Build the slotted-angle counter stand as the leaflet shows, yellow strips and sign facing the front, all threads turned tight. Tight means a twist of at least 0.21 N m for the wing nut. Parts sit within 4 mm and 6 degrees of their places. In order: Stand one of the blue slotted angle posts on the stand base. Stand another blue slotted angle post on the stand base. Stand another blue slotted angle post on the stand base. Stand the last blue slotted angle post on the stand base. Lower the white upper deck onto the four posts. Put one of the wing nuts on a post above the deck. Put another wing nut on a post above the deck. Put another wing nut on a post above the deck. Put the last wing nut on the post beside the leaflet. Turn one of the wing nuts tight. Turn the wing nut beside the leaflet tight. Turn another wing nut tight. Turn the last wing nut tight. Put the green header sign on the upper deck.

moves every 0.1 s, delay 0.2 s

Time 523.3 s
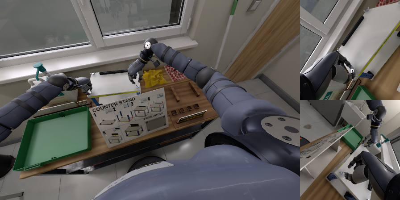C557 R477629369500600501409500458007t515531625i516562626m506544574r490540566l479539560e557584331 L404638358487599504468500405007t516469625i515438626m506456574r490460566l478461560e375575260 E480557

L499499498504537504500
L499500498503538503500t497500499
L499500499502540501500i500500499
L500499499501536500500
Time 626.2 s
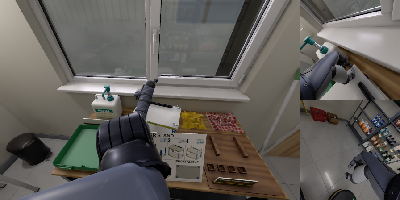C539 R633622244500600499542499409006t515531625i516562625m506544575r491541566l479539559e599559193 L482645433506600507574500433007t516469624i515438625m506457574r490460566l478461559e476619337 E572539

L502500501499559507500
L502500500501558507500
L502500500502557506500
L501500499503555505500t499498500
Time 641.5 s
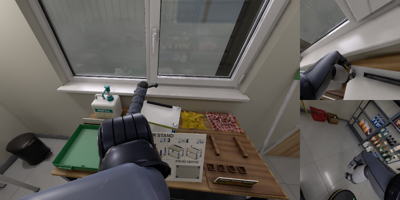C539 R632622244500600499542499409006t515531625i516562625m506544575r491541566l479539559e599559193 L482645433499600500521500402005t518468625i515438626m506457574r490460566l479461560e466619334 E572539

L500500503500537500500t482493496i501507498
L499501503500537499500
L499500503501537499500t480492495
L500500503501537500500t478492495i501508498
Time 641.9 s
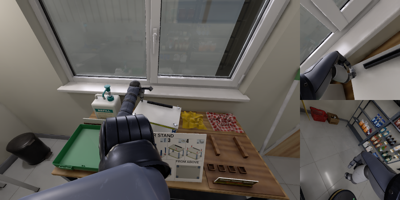C539 R633622244500600499542499409006t515531625i516562625m506544575r491541566l479539559e599559193 L482645433499600499476499403006t519468625i515438626m506457574r490460566l479461560e459615335 E572539

L501500503500537500500t476492495
L501500503500526499500t475492495
L501500503500512499500t473492495i501509498
Lt472491494i502509498
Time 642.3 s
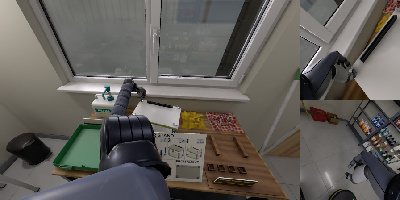C539 R633622244500600499542499409006t515531625i516562625m506544575r491541566l479539559e599559193 L482645434499600500431499427005t523468625i515438626m506457574r490460566l479461560e455608341 E572539

hold
Lt474491494
Lt474493495i501507497
L500499501500489500500i501506497
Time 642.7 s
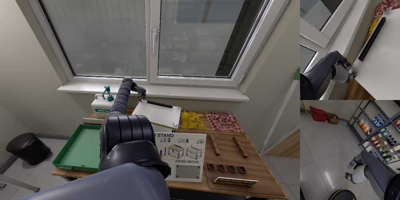C539 R632622244500600499542499409006t515531625i516562625m506544575r491541566l479539559e599559194 L482645434500600500426500433006t522468624i515439626m506457574r490460566l479461560e455606343 E572539

L502497499500473500500t472493495
L502494500500464500500t475493495
L500491501500461500500t477493495
L499492502501460500500t481494495
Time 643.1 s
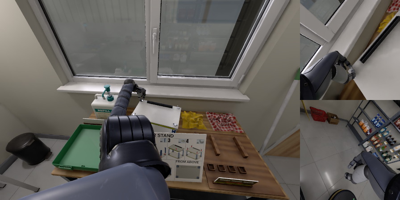C539 R633622244500600499542499409006t515531625i516562625m506544575r491541566l479539559e599559193 L483645433499600499446499416006t515468624i515438625m506457574r490460566l479461560e454610338 E572539

L498494502502462500500t491494497i501505498
R499499500 L498498502501486500500t505488497i501507498m500500498r500499498l500500499
L497502501500517500500t513481495i502512496m500500497r500500497l500500497
L497503501500536501500t513475491i503519493m500500497l501500497
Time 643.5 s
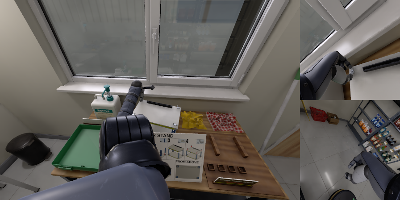C539 R632622244500600499542499409006t515531625i516562625m506544575r491541566l479539559e598559193 L483644433500600500497500400004t505468623i516441624m506457574r490460566l479461560e459616334 E572539

R498500500 L499502501500540500500t506479492i503518493m500500497r500500497
R500500499 L501501501500541500500t499487495i503515494m500500497r500500497l501499498
L501501502500541500500t496490497i502512496m500500497l500500498
L501501500500541499500t496517506i499493503m500501503r499499503l500500502
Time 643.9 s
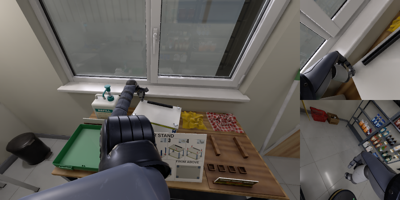C539 R633622244500600499542499409006t515531625i516562625m506544575r491541566l479539559e599559193 L483645434499600500443500418000t519452619i517446623m506457570r491460562l479460556e454609338 E572539

L501500499500540499500t497515505m500500505l500502503
L501500498499527500500t497513504
L501502497499511500500t498511503r500500502l500500502
Lt499504501i499497500
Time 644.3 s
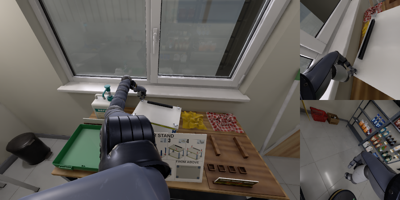C539 R633622244500600499542499409006t515531625i516562625m506544575r491541566l479539559e599559193 L482645435500600501411500454000t516461623i516442625m507457573r490459565l479461558e455600347 E572539

Lt500501500i500496500
L501499499500500500500
hold
Lt500499500i499496501
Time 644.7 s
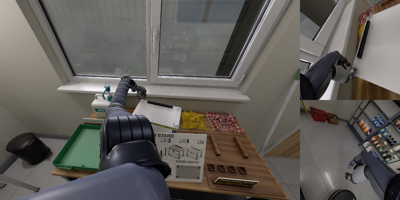C539 R633622244500600499542499409006t515531625i516562625m506544575r491541566l479539559e599559193 L482645435500600501409500458004t515467625i516441625m506456574r490459566l479461559e456598349 E572539

L502499498
Li499496501
L501500498499502500500
R500500500 L501501497499512500500
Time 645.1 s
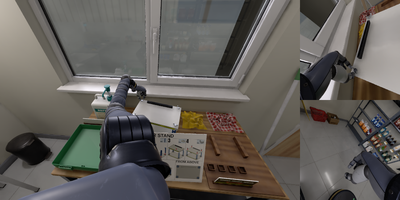C539 R633622244500600499542499409006t515531625i516562625m506544575r491541566l479539559e599559193 L482644435500600502409501459005t515467625i515438626m506456574r490459566l479461560e456598349 E572539

L502501496499520500500i500501500
L501500497499515500500i500503500
L500500498499506500500
Li501504499
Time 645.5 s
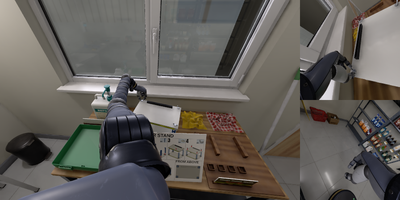C539 R632622244500600499542499409006t515531625i516562625m506544575r491541566l479539559e599559193 L483645434500600500403500477006t515467625i515436626m507456574r490459566l479461560e459592353 E572539

Li501505499
L500500499500498500500t501502500i501504499
L500499499500486501500t501503500i500504499
L500497497500472500500i500504498
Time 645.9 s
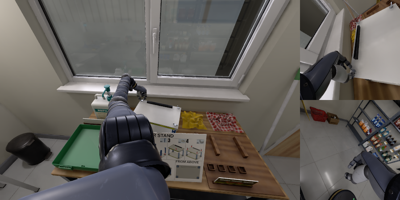C539 R632622244500600499542499409006t515531625i516562625m506544575r491541566l479539559e599559193 L483645433500600500403500478006t514467625i515436626m507456574r490459566l479461560e459592354 E572539

L499496496500464500500
L499495497500462500500t504501499
L500497497500487499500t506501500
R501500497 L502502497500523499500t508500500
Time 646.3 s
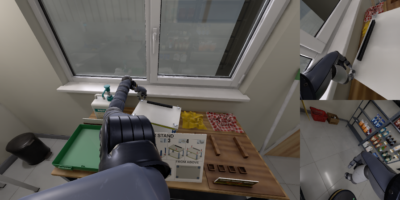C539 R632622244500600499542499409006t515531625i516562625m506544575r491541566l479539559e599559193 L483644433499600499419499442008t510469624i515436625m507456574r490459566l479461560e453601345 E572539

L503504498500538500500t506498500
L501503498500534500500t505492498i502509497m500500498r500500498l500500499
L501501497500529500500t504485496i503515495m500500497r500500497l501500497
L500500498500526500500t504482495i503518494
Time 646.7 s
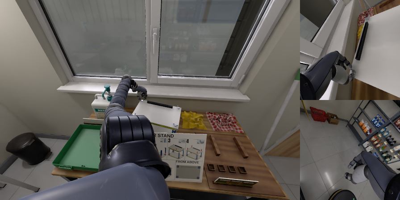C539 R633622244500600499542499409006t515531625i516562625m506544575r491541566l479539559e599559192 L484645433500600500406500465008t512469624i515437625m507456574r490459566l479461560e455598348 E572539

L500498499500508500500i501512496m500500497r500500497
L500497500500486500500m500500497r500500497l501500497
R500500500 L500497500500475500500t503493498i500502500m500500497
L499496500500473499500t504500500i499496501m500500497r500500497
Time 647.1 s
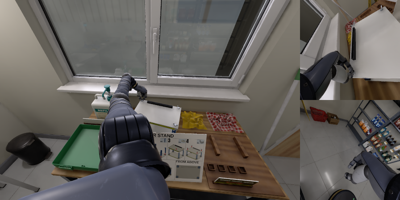C539 R633622244500600499542499409006t515531625i516562625m506544575r491541566l479539559e599559193 L483645432499600500401499486000t512462622i517449622m507456570r490460562l479461557e461588356 E572539

L500495500501467499500t505502501i499494502m500500497r500499497l500500498e490532474
L500494500501457500500m500500497l500499499e495536470
R500501500 L499492501500449500500t506504502i499492503e498532471
R500500500 L498490501500446500500t508506502i498492503m500500501r500499501l500499501e503525478
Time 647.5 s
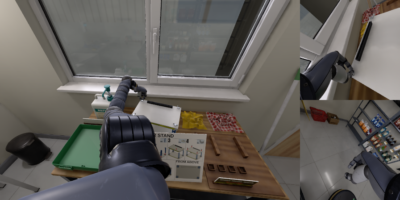C539 R633622244500600499542499409006t515531625i516562625m506544575r491541566l479539559e599559193 L484644432500600499417500444000t508460621i518449622m507456567r490459559l479461554e454601346 E572539

L497488501501445500500t511507503i497490503m500500503r500500502l500500502e511520486
R498498499 L496488502501443501500m500500504r500500503e522516494
L496491502501440501500t518507505m500500503r500501503l500501502e531511503
R499500500 L496493502501439501500m500500503l500500502
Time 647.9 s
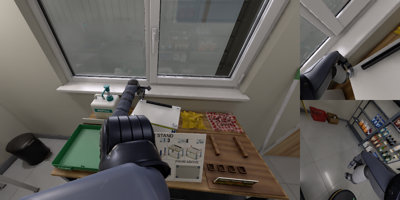C539 R632622244500600499542499409006t515531625i516562625m506544575r491541566l479539559e598558193 L483642432501600499490499401000t495459619i519457619m507456568r490459560l479460555e457615334 E572539

L497494501500439501500t521509506i496481507r500500502l500500502
R499500499 L499494500500439501500m500500502
L501495499500439501500r500500502l501500501
R501500497 L503498498499440501500
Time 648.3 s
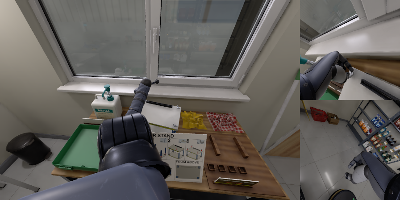C539 R633622244500600499542499409006t515531625i516562625m506544575r491541566l479539559e599559193 L482642432501600500562499421000t502460621i518450621m507456571r490459563l478460557e470616337 E572539

L502500499498445501500t501503501i499498501m499500502r500500502l500500502
R500500500 L500502499498462501500
L499502499499480501500i500499500r500500502
L499502498500488500500m500500501l500501501
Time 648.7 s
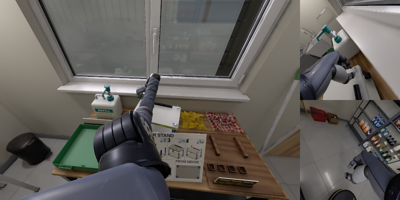C539 R632622244500600499542499409006t515531625i516562625m506544575r491541566l479539559e598559193 L483640433501600501600499492006t515468624i515438625m506456573r490459565l479460558e489605350 E572539

L500501498500489500500
L500502499500489500500
L501502500500489500500
L501503500499489500500
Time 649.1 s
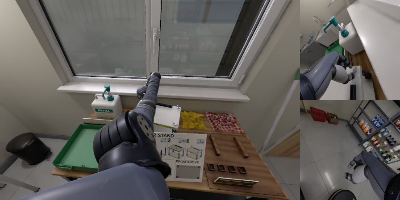C539 R633622244500600499542499409006t515531625i516562625m506544575r491541566l479539559e599559193 L483641432500600501599500514007t515469625i516438625m506456574r490459566l478461560e495596356 E572539

L500502501500488500500
L500501501500488500500
L500501500500490500500t500498499i500501500
L500501499500497500500t500494499i500503500r500500499
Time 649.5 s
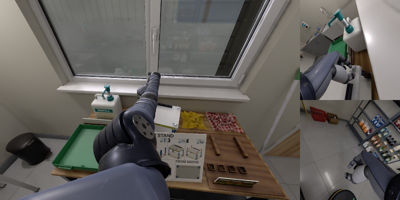C539 R633622244500600499542499409006t515531625i516562625m506544575r491541566l479539559e599559193 L483643432500600500596500528007t515469625i516438625m506456574r490459566l478461560e497589359 E572539

R500500500 L499502499500506500500t500498500i500501500r500501500
L499502499500511500500t501495499i501504499r500500499
L499502499500512499500t500501500i500500501r499500500
L500502500500512499500i500499500
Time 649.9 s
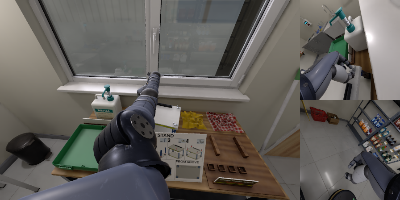C539 R632622244500600499542499409006t515531625i516562625m506544575r491541566l479539559e599559193 L483643432500600500596500528003t515466624i516440625m506456574r490460566l478461560e497585361 E572539

L500502500500512500500
L501502499500512500500
L500501499500512500500
L500501500500512500500
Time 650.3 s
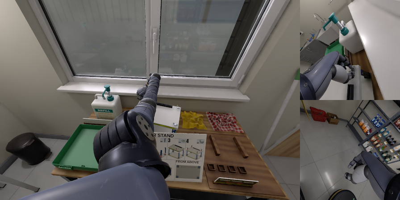C539 R633622244500600499542499409006t515531625i516562625m506544575r491541566l479539559e599559193 L483644432500600500600500509003t515466624i516440625m506456574r490460566l478461560e494598354 E572539

L500501500500515500500
L500502499500525500500e481524483
L499501499500535500500
L499500499500539500500
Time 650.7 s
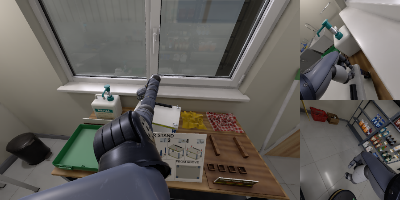C539 R632622244500600499542499409006t515531625i516562625m506544575r491541566l479539559e599559193 L483645432500600500599500489003t515466624i516440625m506456574r490460566l478461560e492603351 E572539

L499500500500539500500i499500501
L500501501500540500500
L500501501500540500500t500495499i501504499e465511482
L500501501500540499500t499489497i502511496m500500497r500500497l501499498
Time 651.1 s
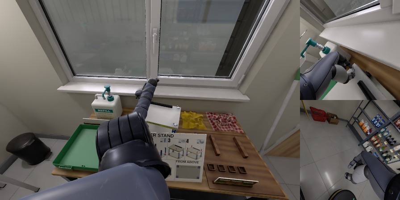C539 R633622244500600499542499409006t515531625i516562625m506544575r491541566l479539559e599559193 L483645432500600500578500437005t516467624i515438626m506456574r490460566l478461560e479614342 E572539

L500501503500539499500l501499497
L500501504501537499500t495492498i501509498m500500497
L501500503501531499500t494492498i501509498m500500497r500500497l501500497
L502500502501518499500t494489497i502510497m500500497
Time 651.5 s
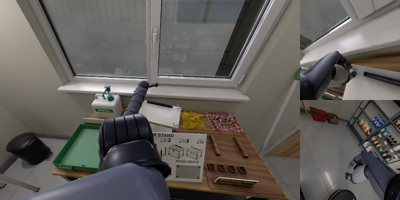C539 R633621244500600499542499409006t515531625i516562625m506544575r491541566l479539559e599559193 L482645432500600499531499405004t522467624i515439625m506456572r490460563l479460557e466617336 E572539

Lt492490497m500500497r500500497l501500498
L504500502500502500500t491493498i501507498m500500497r500499497l500500498
Lt491495499i501505499m500500497
L504500502500504499500t490497499i500503499l500499499
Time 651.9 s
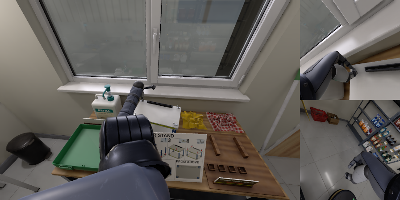C539 R633621244500600499542499409006t515531625i516562625m506544575r491541566l479539559e599559193 L481645432500600500510500400003t525466624i516440625m506456569r490460561l479460555e460617334 E572539

L504501502500516499500t490498499i500503499m500501500r500499501l500499501
L504501503500529500500i500503499m500501502r500500502
L504500503500535500500i500502500m500501503r500500503l501501502
L504500503500533499500t490496499i501504499m500500503l501501502
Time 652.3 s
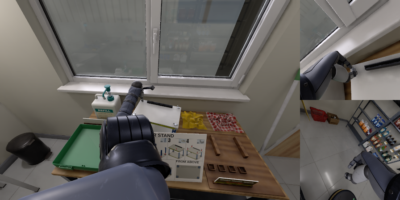C539 R633621244500600499542499409006t515531625i516562625m506544575r491541566l479539559e599559193 L481645432500600500495500400004t525466624i515439626m506456567r490459559l478460554e458616334 E572539

L505500502500520499500t489494499i501506498m500499500r500500501l501500500
L505500502500508499500m500499498r500500498l500499499
Lt488494499i501503499
Lt488495499
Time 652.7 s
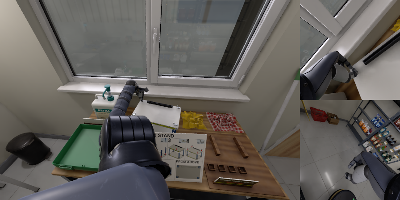C539 R633621244500600499542499409006t515531625i516562625m506544575r491541566l479539559e599559193 L481645433500600501460501408003t528467624i516442625m506456569r490459562l479460556e453611336 E572539

L501500500500500500500i501502500
Lm500500501
Lr500500501
Li500502499
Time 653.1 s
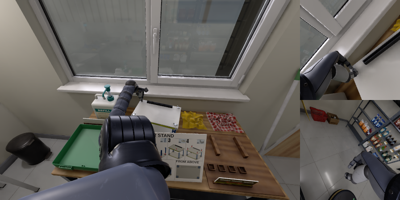C539 R633622244500600499542499409006t515531625i516562625m506544575r491541566l479539559e599559193 L481645433499600501461501408004t528467624i516441625m506456567r490459560l478460555e452611336 E572539

L500500500500500500500
hold
hold
hold
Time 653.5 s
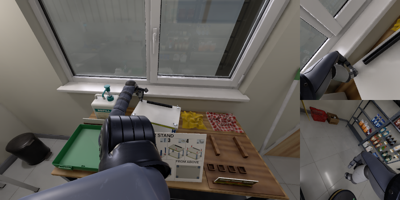C539 R633622244500600499542499409006t515531625i516562625m506544575r491541566l479539559e599559193 L480645433499600502461501408003t527466624i516441625m506456568r490459561l478459555e452611335 E572539

L500500500500500500500
hold
hold
hold
hold
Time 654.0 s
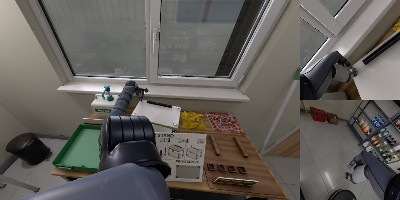C539 R632622244500600499542499409006t515531625i516562625m506544575r491541566l479539559e599559193 L480645433499600502462501408003t527466624i516440625m506456568r490459561l478459555e451612335 E572539

L501500501499499499500t490497499l501501501
L503501502498495498500t489499500i500501500m500500502r500500502l501501502
L504501502498488499500t489502500i500498500m500501504r500499503l501502503
L504501501499481499500t489502500i499496500m500501505r500499503
R501501500 L504501500500475500500r500500502l500500502
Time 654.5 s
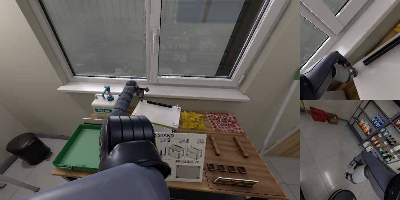C539 R633622244500600499542499409006t515531625i516562625m506544575r491541566l479539559e599559193 L481645433500600500471500404004t525468625i516442625m507456570r490459562l479461557e453612335 E572539

L504500500500471500500t489501500i499495501r500500502
R501500499 L504498499500470500500t490500499m500500501r500501501l500500501
L504494499500472500500t492500499i500497501r500501501l500500501
L506487498500476500500r500501501
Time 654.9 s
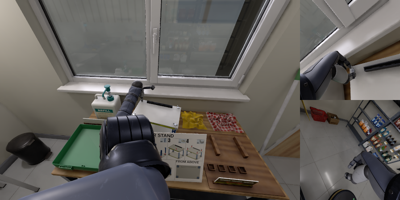C539 R633622244500600499542499409006t515531625i516562625m506544575r491541566l479539559e599559193 L482645433500600500505500400007t516469625i515437625m507457574r490459565l479461558e458615334 E572539

R500500500 L510481496500480499500
L520478493500483499500t503500501i500502500
L531480489500484499500t504500501
L543487485501481498500t504500501i500502500
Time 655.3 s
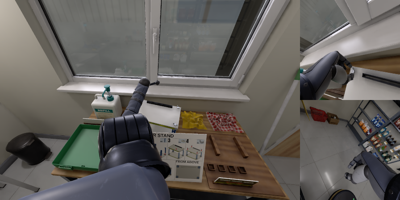C539 R633622244500600499542499409006t515531625i516562625m506544575r491541566l479539559e599559193 L486639431501600500538500407008t510469624i515435626m507457574r490460566l479461559e465616336 E572539

R500500500 L552494482501479498500i500502499
L556498481502478498500
L557499480502477498500
R500500500 L558500480502477498500e550495502
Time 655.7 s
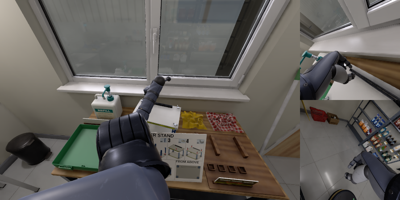C539 R633622244500600499542499409006t515531625i516562625m506544575r491541566l479539559e599559193 L505634425503600503562500422007t514469625i515438626m507457574r490460566l479461559e479617339 E572539

L558500480502477498500
L557500480502477498500
L557500481502478498500
R500500499 L552500483502480499500e558481489
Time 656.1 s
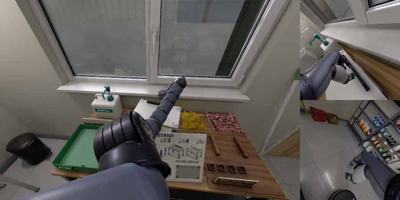C539 R633622244500600499542499409006t515531625i516562625m506544575r491541566l479539559e599559193 L529634416504600508585500448007t514469625i515438625m507457574r490460566l479461559e500615339 E572539

L544500485502483499500e556479484
L532500488502488499500e542482486
L520499492501492499500e527487490
L508500497e513493495
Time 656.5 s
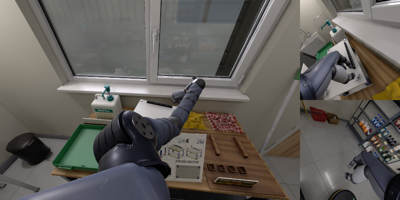C539 R632622244500600499542499409006t515531625i516562625m506544575r491541566l479539559e599559193 L550634409503599512596500473007t514469625i515438625m507457574r490460566l479461559e524608334 E572539

hold
hold
hold
L500499499
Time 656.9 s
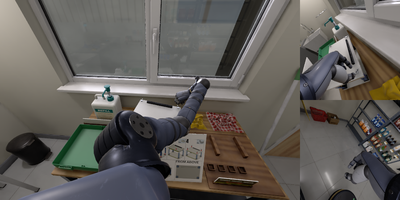C539 R633622244500600499542499409006t515531625i516562625m506544575r491541566l479539559e599559193 L554634408503599513598500478007t514469625i515438625m507457574r490460566l479461559e532604331 E572539

R500495500e500495500 L500494499e500495500
R500487500e500487500 L500487500e500487500
R500481500e500481500 L500482500e500481500
R499481499e500481500 L499482500e500481500
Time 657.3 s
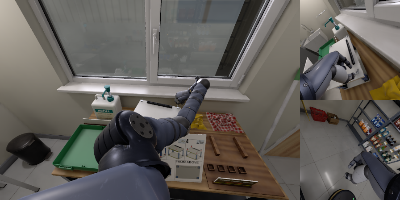C539 R632622244500600499542499409006t515531625i516562625m506544575r491541566l479539559e599559193 L553634408503599513598500478007t514469625i515438625m507457574r490460566l479461559e531604331 E572539

R499487499e500487500 L500486499e500486500
R500495500 L500494499
hold
hold
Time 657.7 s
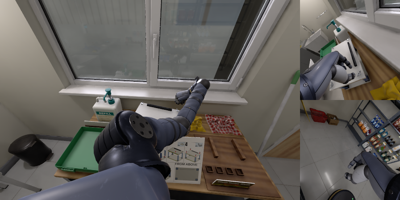C539 R633622244500600499542499409006t515531625i516562625m506544575r491541566l479539559e599559193 L554634408503599513598500478007t514469625i515438625m507457574r490460566l479461559e532604331 E572539

hold
hold
L499506501501500500500e503501496
L499513501502500500500e504503493
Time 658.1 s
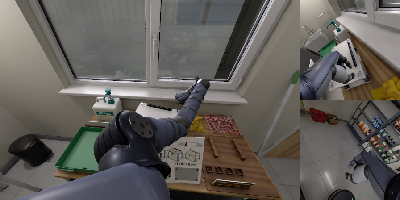C539 R632622244500600499542499409006t515531625i516562625m506544575r491541566l479539559e599559193 L554634408503599513598500478007t514469625i515438625m507457574r490460566l479461559e531604331 E572539

L500522501502500500500e501506492
L499527502503501500500
L499529502
L499526501502500500500
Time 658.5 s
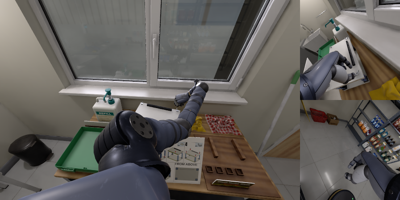C539 R632622244500600499542499409006t515531625i516562625m506544575r491541566l479539559e599559193 L553641409503599515597500478007t514469625i515438625m507457574r490460566l479461559e532605329 E572539

L499519501
L499512500501504499500
L499507501500523499500
L498505500500543500500
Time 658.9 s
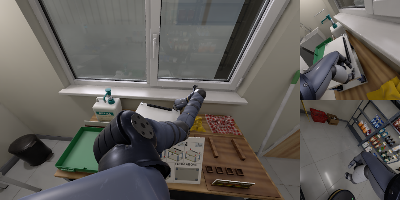C539 R633622244500600499542499409006t515531625i516562625m506544575r491541566l479539559e599559193 L553651409504598518597500477007t514469625i515438625m507457574r490460566l479461559e531608328 E572539

R499499499 L498502501500553501500
L498500501498556502500e451529491
L500499503498557504500
L501499503498558506500t500499499
